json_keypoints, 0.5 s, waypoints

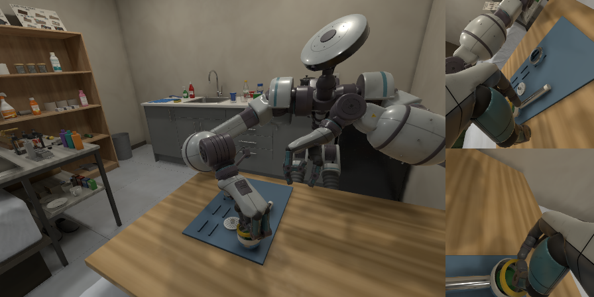R 755 -179 62, 2 3 -100, 61 79 4, 0, tips 24 46 134, 27 67 136, 9 55 83. L 568 -71 142, 47 1 -88, -8 100 -3, 25, tips 21 -27 153, 22 -89 155, 8 -54 93. Camera 1176 -66 485, -86 -37 -36, -37 93 -7
{"right": {"points": [752.4, -182.5, 181.9, 748.8, -186.7, 61.6, 761.1, -170.9, 62.4], "thumb": [24.1, 46.1, 133.5], "index": [27.5, 67.1, 135.7], "middle": [8.6, 54.7, 83.1]}, "left": {"points": [511.5, -72.0, 247.7, 565.9, -48.3, 141.0, 569.5, -92.8, 142.3], "thumb": [21.4, -26.7, 153.4], "index": [22.2, -89.2, 154.9], "middle": [8.4, -54.1, 93.0]}}

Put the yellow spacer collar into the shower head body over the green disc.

{"right": {"points": [753.5, -172.8, 169.3, 746.7, -181.6, 49.4, 758.9, -165.8, 49.2], "thumb": [24.4, 48.7, 132.4], "index": [27.8, 64.7, 134.6], "middle": [8.6, 54.8, 83.4]}, "left": {"points": [511.4, -71.8, 247.7, 565.8, -48.1, 141.0, 569.3, -92.7, 142.4], "thumb": [21.2, -26.5, 152.6], "index": [21.8, -89.1, 155.1], "middle": [8.3, -54.5, 92.8]}}
